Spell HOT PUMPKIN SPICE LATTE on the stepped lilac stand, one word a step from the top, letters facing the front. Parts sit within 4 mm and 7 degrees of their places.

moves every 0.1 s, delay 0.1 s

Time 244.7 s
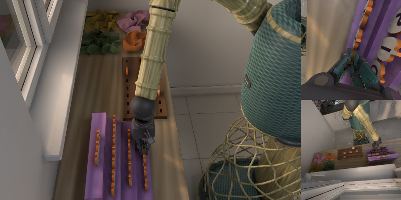C544 R495742437500600500400500493007e526585499

hold
hold
hold
R500496500
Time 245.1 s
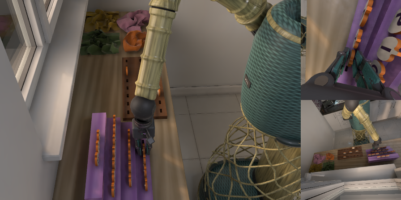C544 R495742437500600500400500493021e525585499

R501486500
R501477504
R500473512
R498474524500500500509e506481529
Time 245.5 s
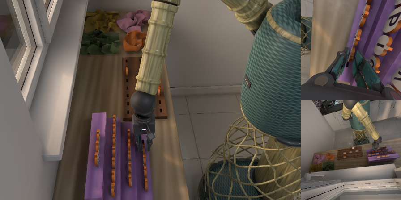C544 R495735438500600500400500493021e528581501

R497481540e503482538
R497489552e502485542
R497494556e502488541
R497496556e502489541
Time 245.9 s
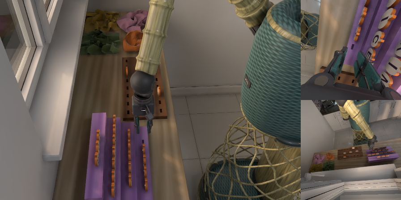C544 R494728457500600499400500493030e530573516

R497498556e502491540
R496499557e503493540
R497499556e504494540
R497498556e505494541
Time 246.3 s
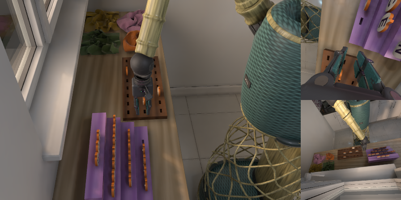C544 R493727481500600499400500493030e531569534

R497498556e507495541
R497498556e508497542
R496498556e509498542
R496498556e510499543
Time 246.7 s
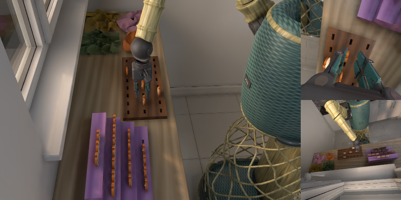C544 R492726502500600499400500493030e534568553

R496498555e512500543
R497498555e513501543
R497498556e515502543
R497499556e516504543
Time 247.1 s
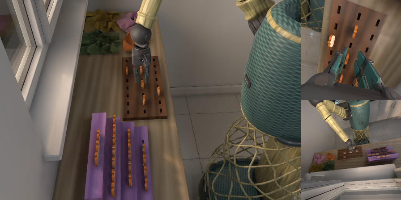C544 R490725530500600499400500493030e540568573

R496500556
R496501555501499500500
R497504551e514509537
R497508543
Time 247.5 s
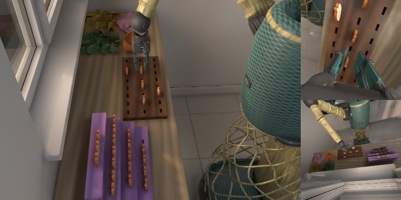C544 R489726554500600499400500492030e547570592

R497513530
R498513516
R499508505
R500502500
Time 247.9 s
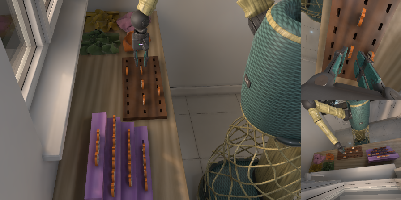C544 R489731566500600500400500492030e549575601

hold
hold
hold
hold
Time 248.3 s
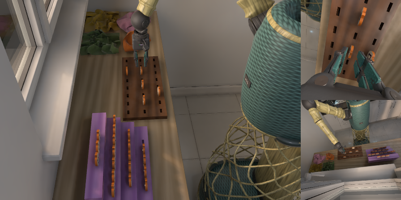C544 R489731566500600500400500492030e548574601

hold
hold
R500500499
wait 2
R501508499
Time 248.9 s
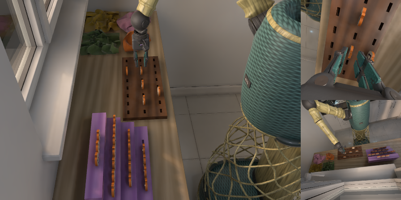C544 R489731565500600500400500492030e548574600

R501517499e488510497
R501523499
R500522500
R501516500
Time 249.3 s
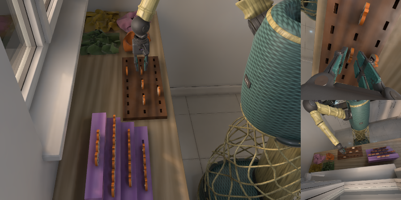C544 R489739565500600500400500492030e543578599

R500509499
R500504499
hold
hold
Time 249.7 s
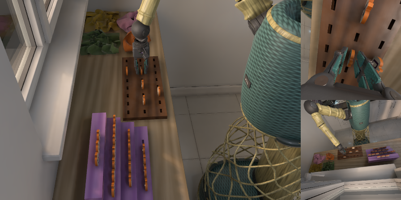C544 R489743565500600500400500492030e539580596

R501499500500500500470
hold
hold
R500500499
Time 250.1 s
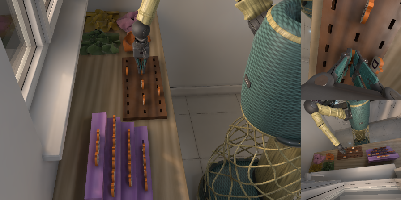C544 R489743565500600500400500492007e539580596

R500499499
R500493499
R500484499e512494509
R501472496
R501463491
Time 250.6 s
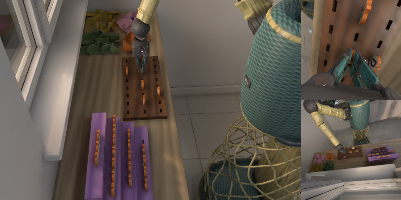C544 R489740565500600500400500492007e542578598

R502462478e520481498
R502467464e512483488
R502478454e499485474
R502489449e490489466
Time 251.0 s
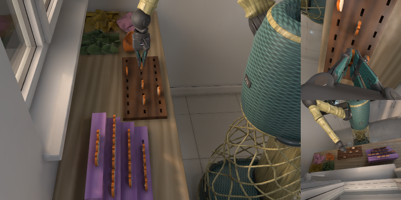C544 R489726558499600500400499492007e550570596

R503498447e484493462
R503502446e483497460
R503504446e483498459
R503504446e484499459
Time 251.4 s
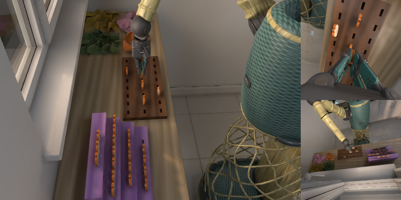C544 R490722534500600501400500492007e544566579

R503504446e485500459
R503504447e487501459
R503504447499501500500e488503459
R502504447e489504459
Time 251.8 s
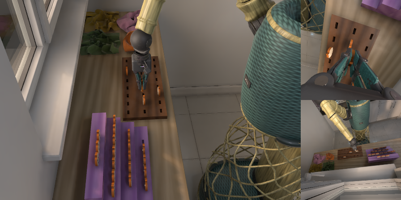C544 R492724510500600501400500492007e537566560

R503504446e490505460
R503504446e491506460
R502504447e493507460
R503504447e494508461
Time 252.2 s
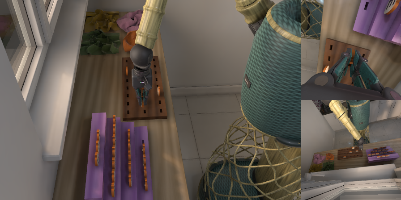C544 R492726487500600500400500493007e533568541

R502505447e495509461
R502506448e494511461
R503510451e494513462
R503512456e494514465
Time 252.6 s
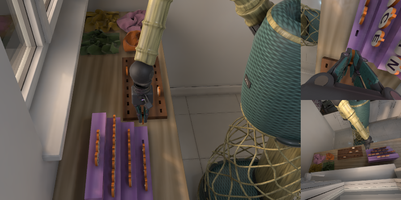C544 R493728464500600500400501493007e530572523

R502515470e494514473
R500515483e495511482
R500512494e496508491
R499506499e498504496
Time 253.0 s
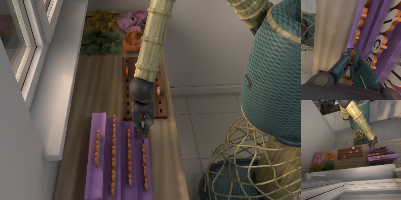C544 R494734450501600500400501493007e527577511

R500502501e499501499
Re500501500
R500501500
hold
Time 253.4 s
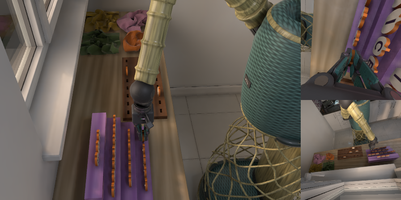C544 R494736450500600500400500493007e527579510

hold
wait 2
R500502500
R501504500
R501505500
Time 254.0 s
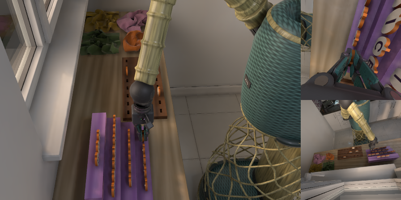C544 R494736450500600500400500493007e527579510

R500505500
R500505500
R500505500
R500505500
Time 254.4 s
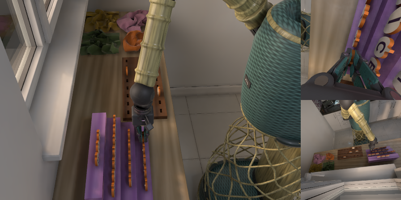C544 R494739450500600500400500493007e526580509

R500505500
R501505500
R500504500
R500502500e498502500
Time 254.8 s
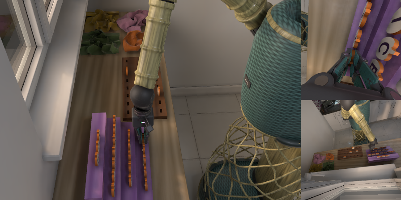C544 R494741450500600500400500493007e526581507

R500501500e498501501
Re499500500
hold
hold
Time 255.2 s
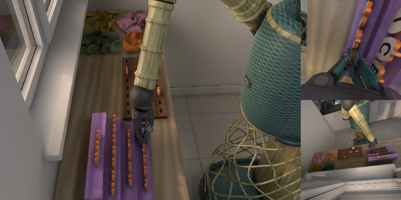C544 R494741450500600500400500493007e525582507

hold
R500500500500500500514
hold
hold
hold
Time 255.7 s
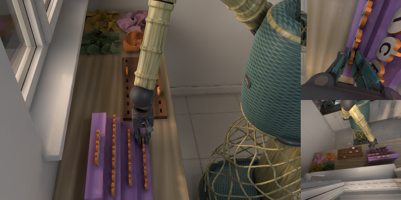C544 R494742450500600500400500493021e525582507

R501495500
R501485500
R501471499e510484515
R503458498e514477521
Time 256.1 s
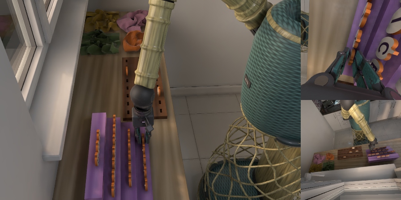C544 R494739450500600500400500493021e526580508

R508452494500500500539e519474520
R514452489e523473515
R522456484e524475508
R527459480e525477503
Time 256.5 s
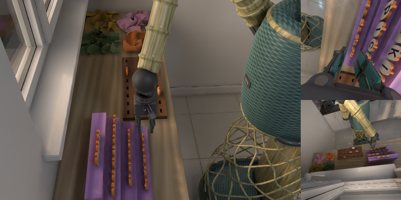C544 R497720448500600500400500493045e534569516

R529465478e524480498
R530470478e523484495
R527477480e519487495
R521484485e513492496
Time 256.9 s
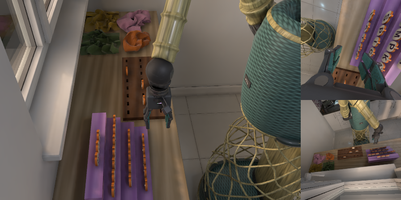C544 R509704438500600500400500493060e546560515

R512491491e506496498
Re501499500
R500500499
hold
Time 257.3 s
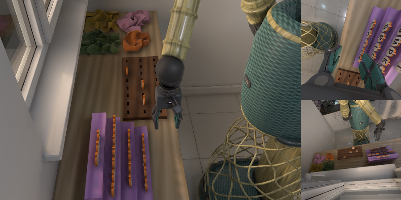C544 R515699434500600500400500493060e550557513

hold
hold
hold
hold
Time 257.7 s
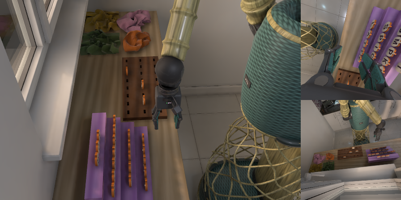C544 R515699434500600500400500493060e549557514

hold
hold
hold
hold
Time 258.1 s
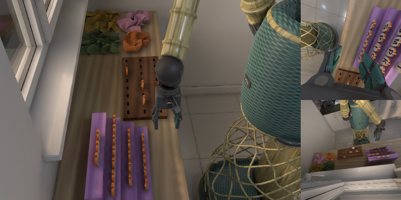C544 R515699434500600500400500493060e549557514

done
